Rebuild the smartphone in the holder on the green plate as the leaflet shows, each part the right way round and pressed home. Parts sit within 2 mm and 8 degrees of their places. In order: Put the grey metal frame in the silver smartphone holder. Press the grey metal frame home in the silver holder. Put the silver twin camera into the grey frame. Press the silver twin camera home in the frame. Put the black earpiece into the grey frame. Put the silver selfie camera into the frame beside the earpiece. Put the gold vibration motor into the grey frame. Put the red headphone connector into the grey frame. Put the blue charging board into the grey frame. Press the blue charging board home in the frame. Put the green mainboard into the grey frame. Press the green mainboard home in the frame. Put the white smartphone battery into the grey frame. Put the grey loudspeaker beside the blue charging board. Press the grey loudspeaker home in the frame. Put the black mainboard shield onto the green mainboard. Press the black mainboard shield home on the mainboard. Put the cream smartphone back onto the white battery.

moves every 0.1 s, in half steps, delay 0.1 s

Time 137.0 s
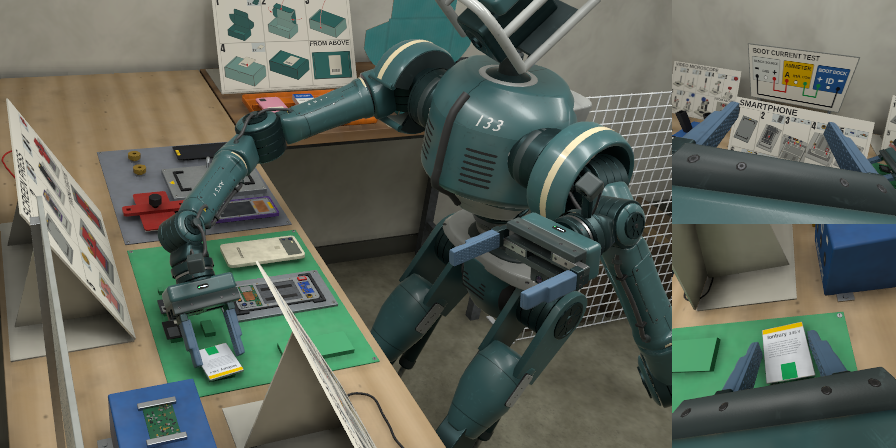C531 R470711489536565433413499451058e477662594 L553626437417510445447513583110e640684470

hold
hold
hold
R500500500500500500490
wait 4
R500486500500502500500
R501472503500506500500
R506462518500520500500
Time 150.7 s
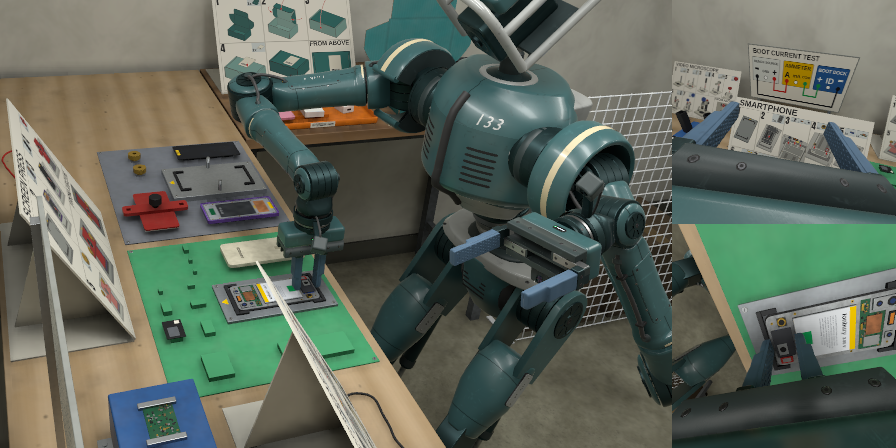C531 R503712546500600500407500463029e470650612 L553626437417510445447513583110e640684470

R500492500
hold
hold
R500500500500500500484
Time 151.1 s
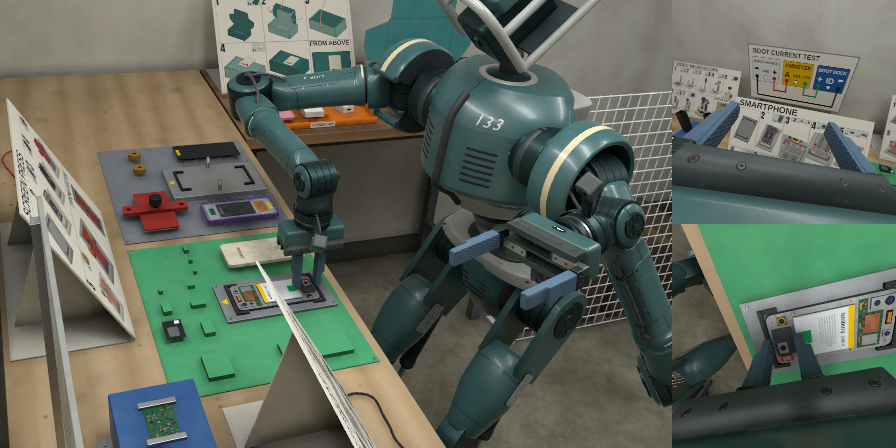C531 R503711546500600500407500463029e470649612 L553626437417510445447513583110e640684470

hold
hold
hold
hold
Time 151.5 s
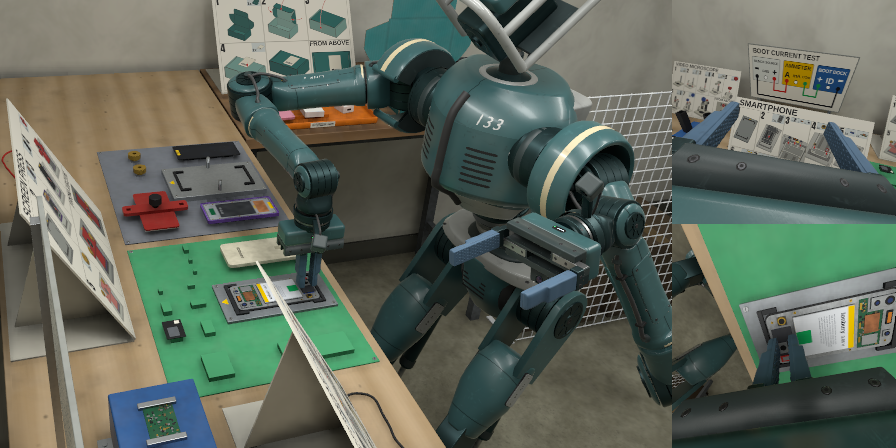C531 R503711546500600500407500463013e470649612 L553626437417510445447513583110e640684470

R500504500
R500510500
R500512500
R501512503
R501516503502500501500
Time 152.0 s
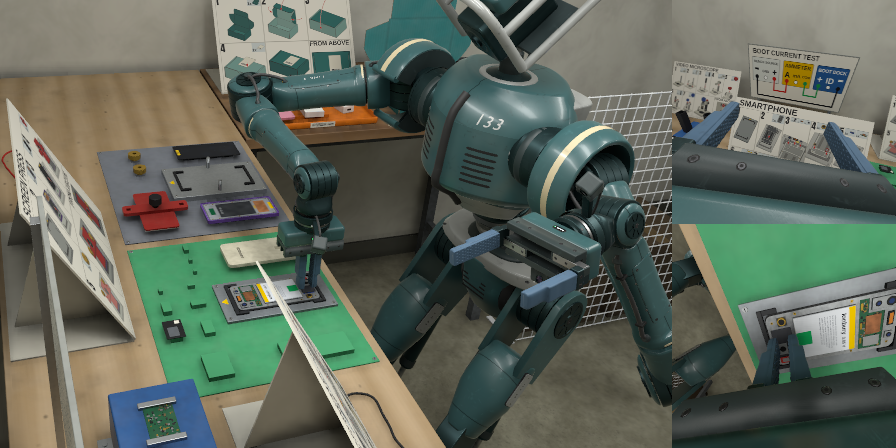C531 R503712546500600500407500463013e470650612 L553626437417510445447513583110e640684470

R501518503
hold
hold
R501512503
R501504503501500498500
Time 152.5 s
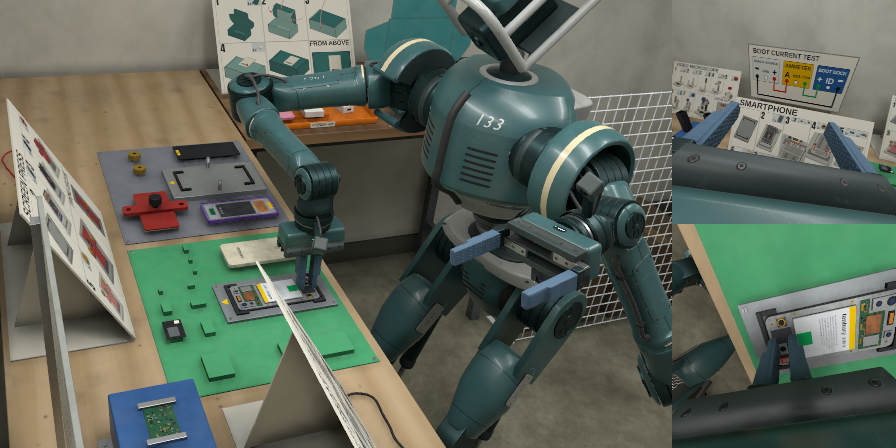C531 R503712546499600500407499463013e470650612 L553626437417510445446513583110e640684470

R500490500501502498500
R498474499498506499500
R482456486490520498500
R461452473484536496540
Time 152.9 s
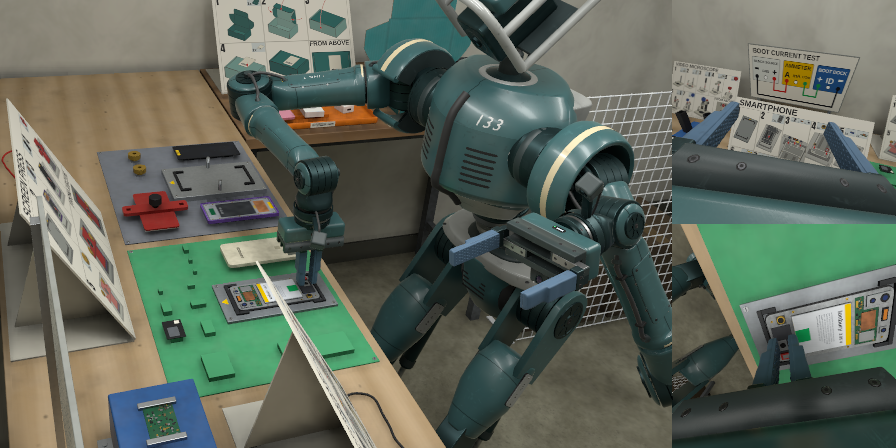C531 R503709545500600499406499466013e470649612 L553626437417510445447513583110e640684470

R437462459476552494540
R424480449471560497540
R419494445468566500535
R421498445468568504500
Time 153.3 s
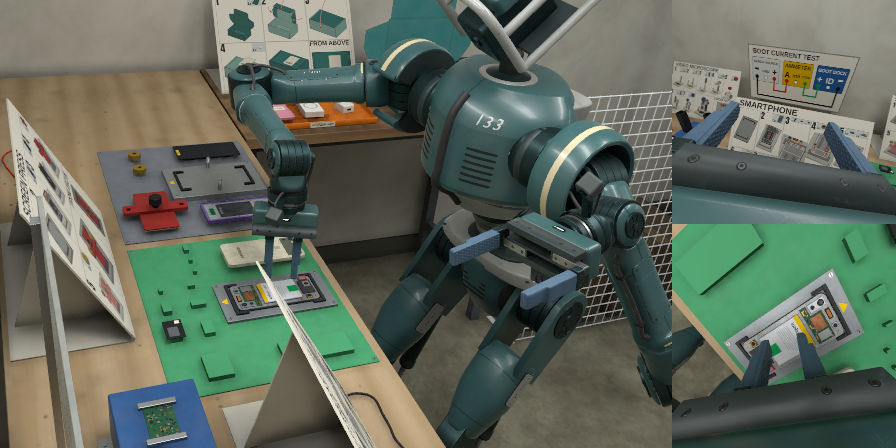C531 R489702536499598481400500504038e469647618 L553626437417510445447513583110e640684470

R424500449468568508500e501508503
R428500450470566514500
R428500450472566516500
R425502447474568520500
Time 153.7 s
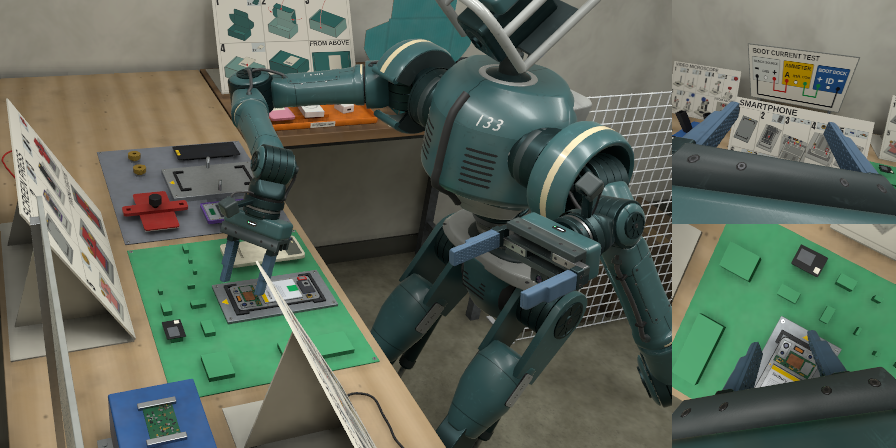C531 R473702525478591465414500552059e470650618 L553626437417510445447513583110e640684470

R421504445477566523500
R421510445479564524500
R429518451484554522500
R443524459490542520500
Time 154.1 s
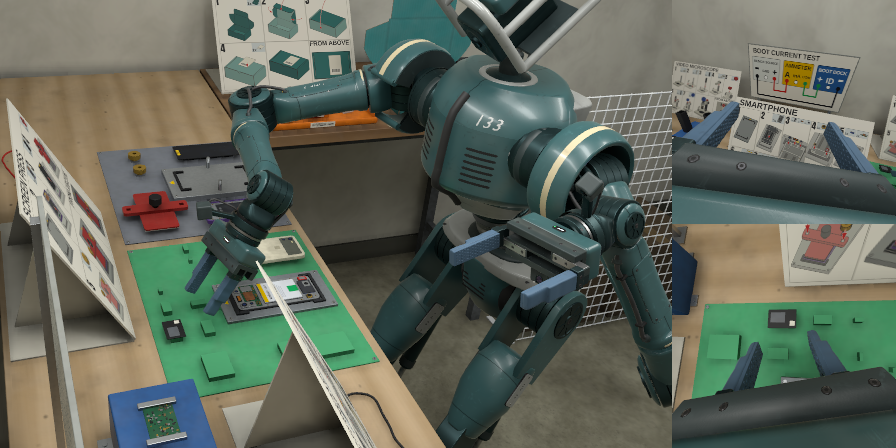C531 R456704514449580468447500585059e472655607 L553626437417510445446513583110e640684470

R462522471495526513500
R478518484497514507500
R490512494
hold
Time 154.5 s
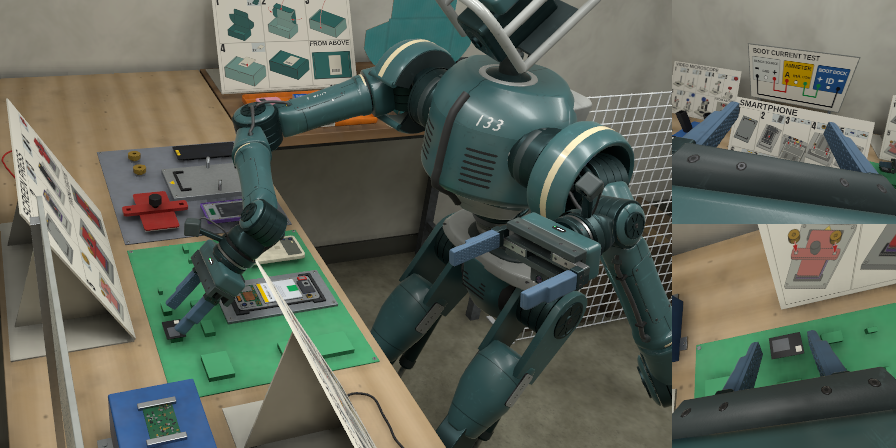C531 R449708509438574475463500593059e475658597 L553626437417510445446513583110e640684470

hold
hold
hold
R501506498
R501512498
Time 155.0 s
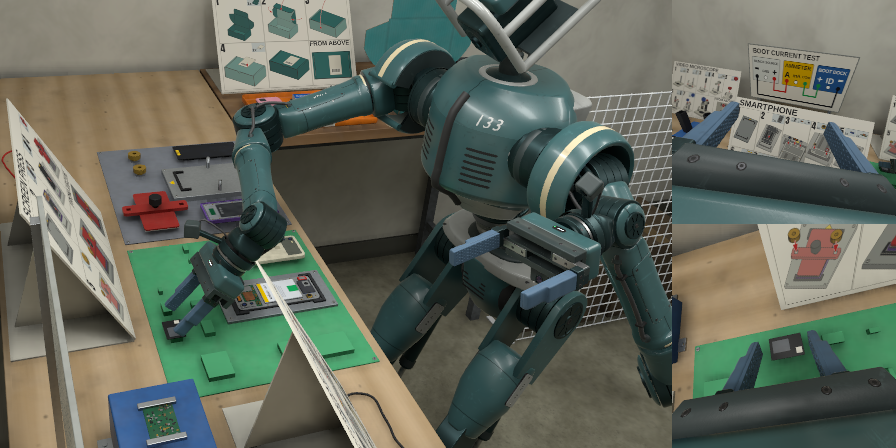C531 R448708509437574475463500593059e475659596 L553626437417510445447513583110e640684470

R500516500
R500514500
R500510500
R500506500
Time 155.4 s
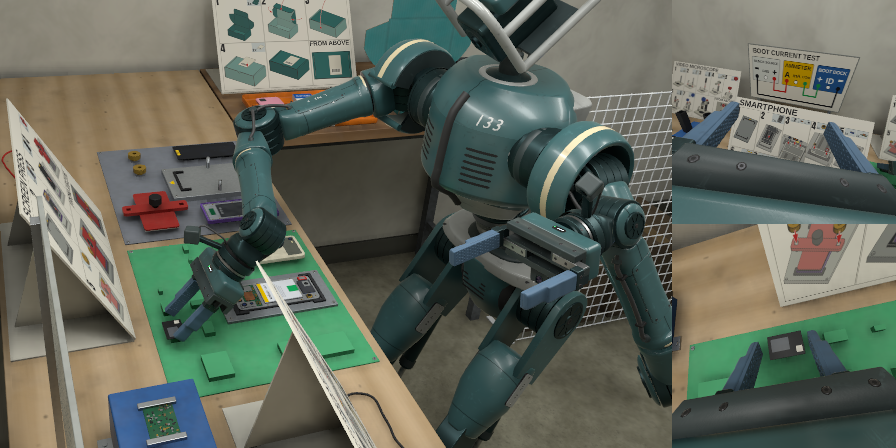C531 R449711509438574475463500593059e476660596 L553626437417510445447513583110e640684470

hold
hold
R500500500500500500483
hold
hold
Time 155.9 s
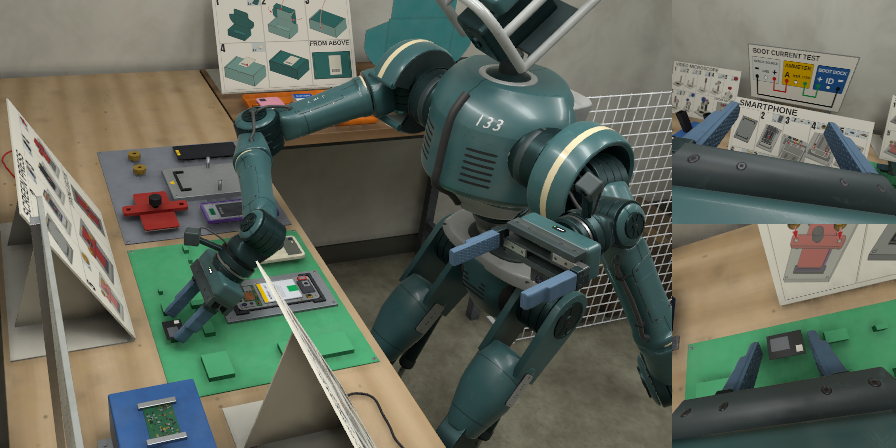C531 R449711509438574475463500593059e476661596 L553626437417510445447513583110e640684470

hold
hold
hold
R500500500500500500494
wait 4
R500486500
R503472503
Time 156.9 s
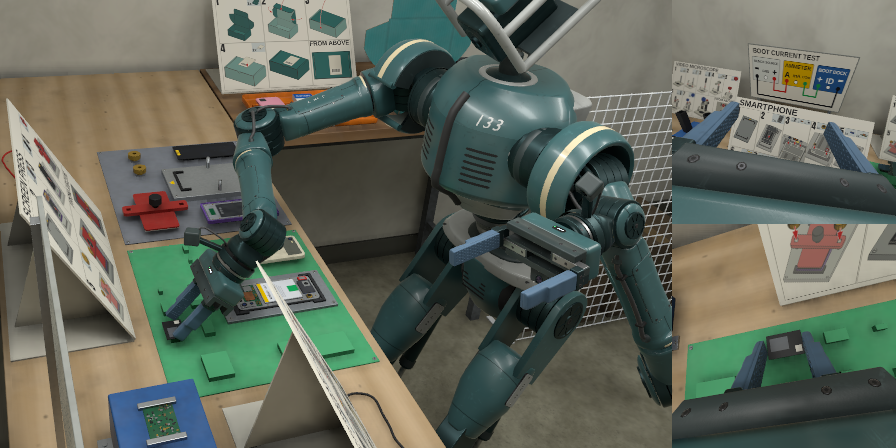C531 R449711509438574475463500593046e476661596 L553626437417510445447513583110e640684470

R519462521
R540462540
R561470562e485488546
R574486576e487494551
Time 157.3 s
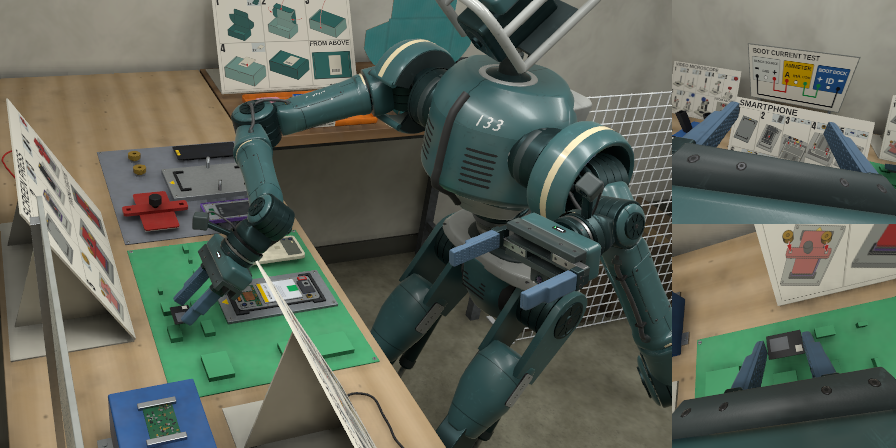C531 R453705513438574474462500593046e474658600 L553626437417510445447513583110e640684470

R580500583
R580510583
R568518570
R553526555
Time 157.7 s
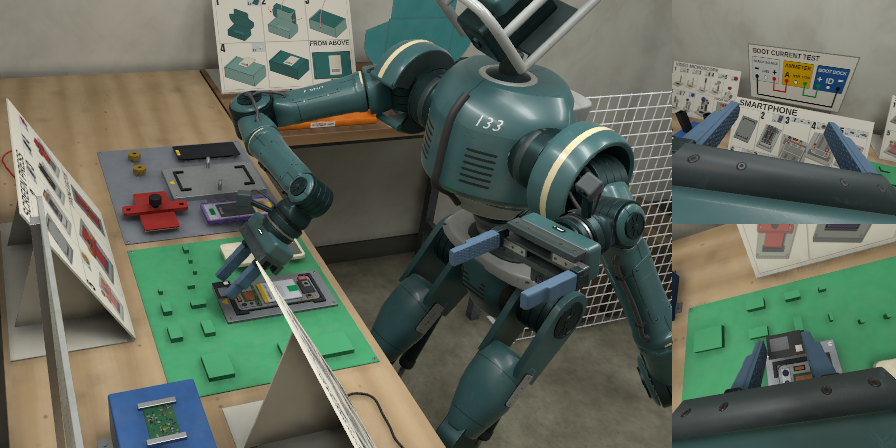C531 R469703529438574474462501593046e472659611 L553626437417510445447513584110e640684470

R534528534
R516526518
R506516507
R502508501
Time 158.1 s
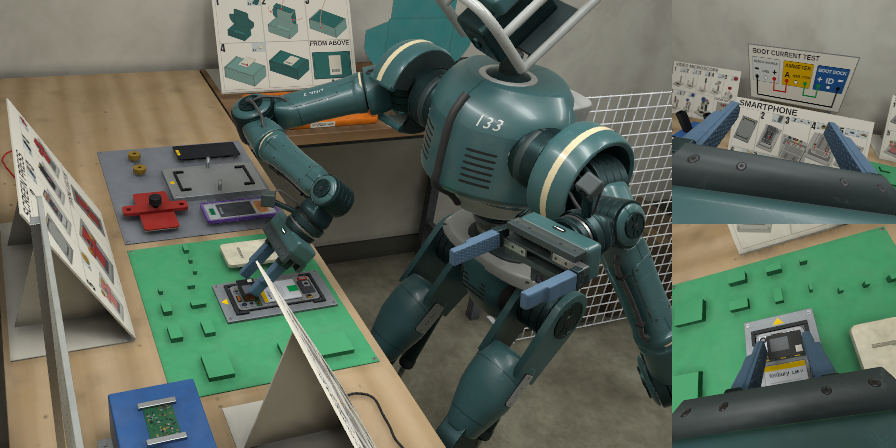C531 R477709537438574475463500593046e473663615 L553626437417510445447513583110e640684470

hold
hold
hold
R500502500
R500504500
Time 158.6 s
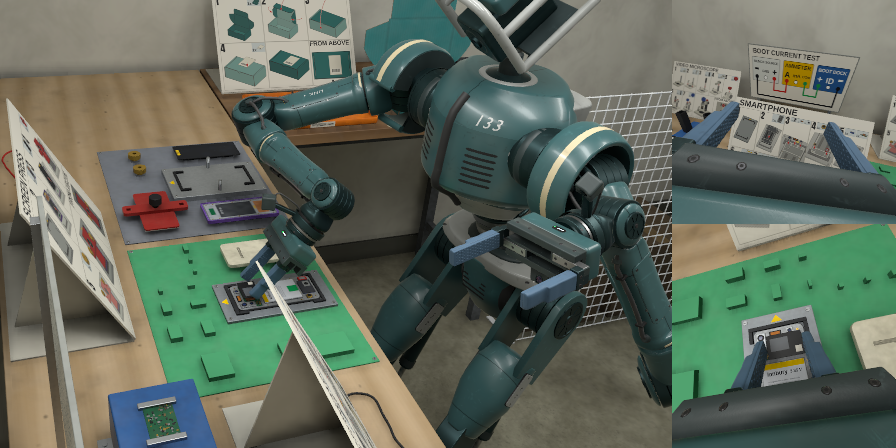C531 R477710538438574475463500593046e473663615 L553626437417510445447513583110e640684470

R500508500500498500500
R500508500
hold
R500502500500500500510
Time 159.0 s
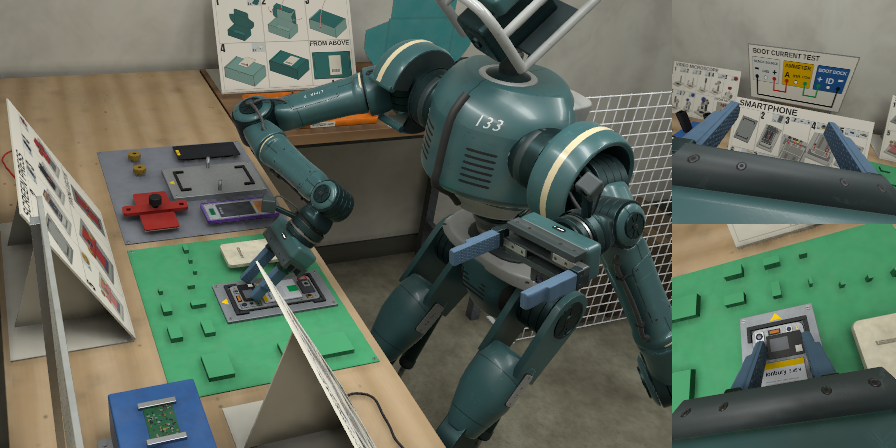C531 R477711538438574474462500592046e473664616 L553626437417510445447513583110e640684470

R500502500500500500505
hold
hold
R500498500
R500494500
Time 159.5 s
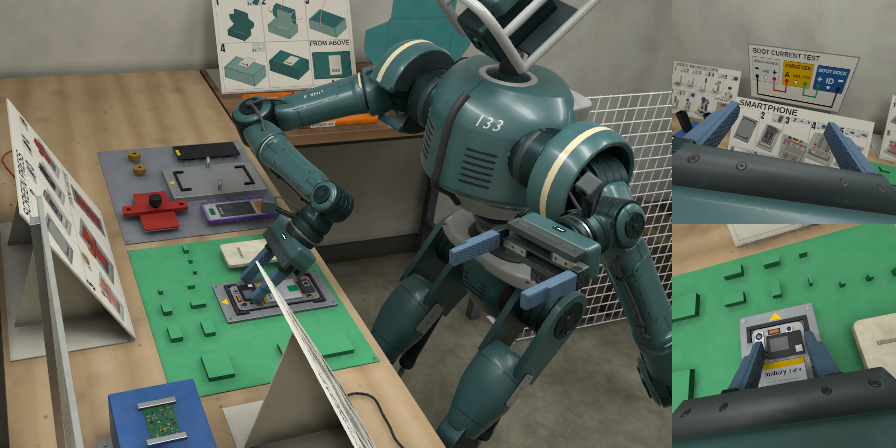C531 R477711538438574474462500592051e473664616 L553626437417510445447513583110e640684470

R498490499
R493492497
R489496495
hold
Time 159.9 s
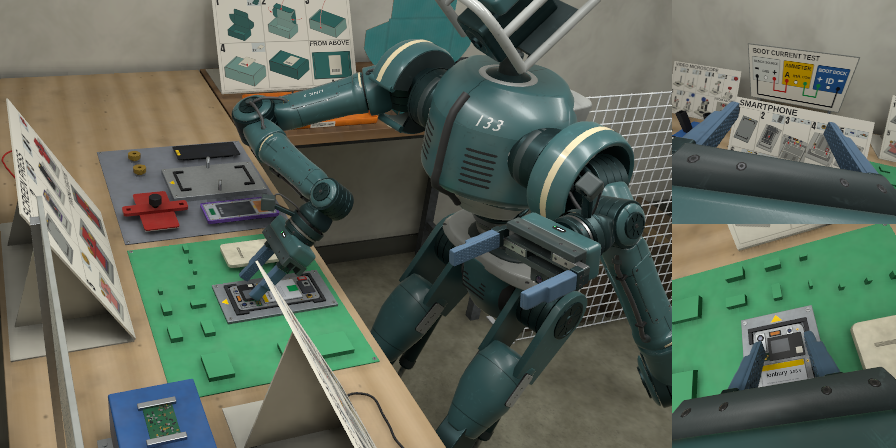C531 R477710537438574474462500592051e473663616 L553626437417510445447513583110e640684470

hold
hold
R500500500500500500471
hold
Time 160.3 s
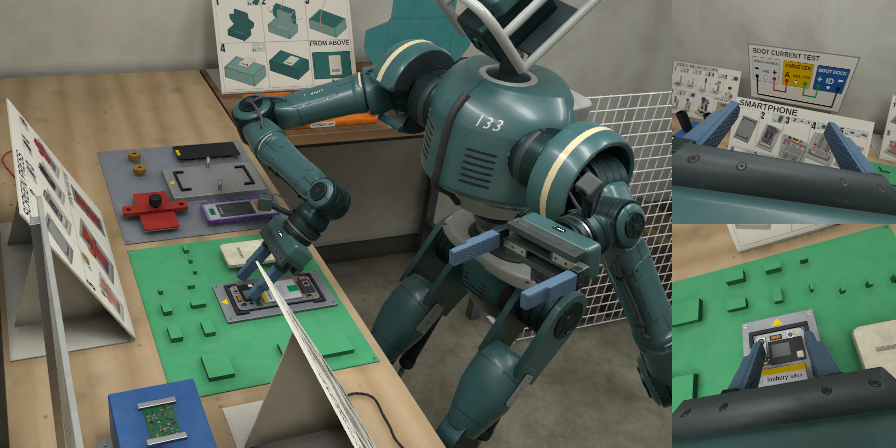C531 R476710537438574474462500592051e473663616 L553626437417510445447513583110e640684470

hold
hold
hold
hold
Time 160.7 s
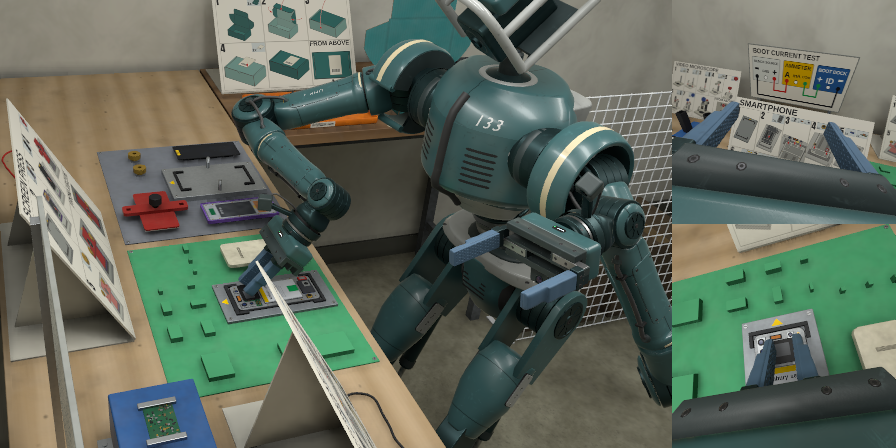C531 R476710537438574474462500592022e473663616 L553626437417510445447513583110e640684470

R500504500
R500508500
R500512500
R499512502503500499500e499496497
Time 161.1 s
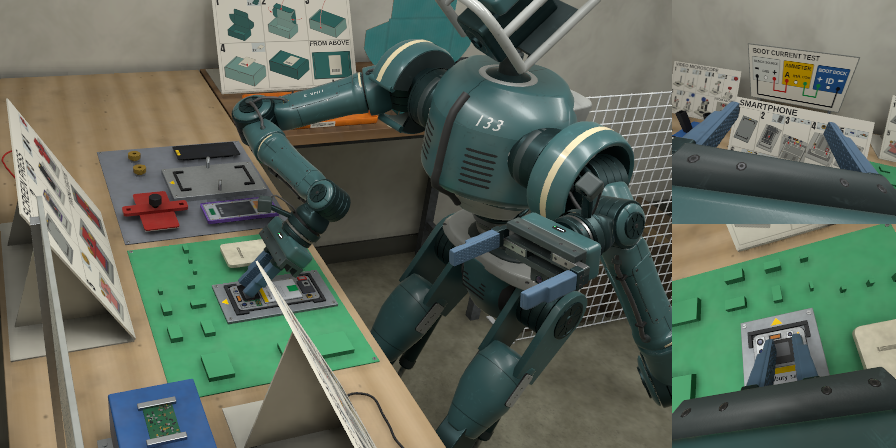C531 R476711537438574474462500592022e473663616 L553626437417510445447513583110e640684470

R501514503
R501518503503500497500
hold
hold
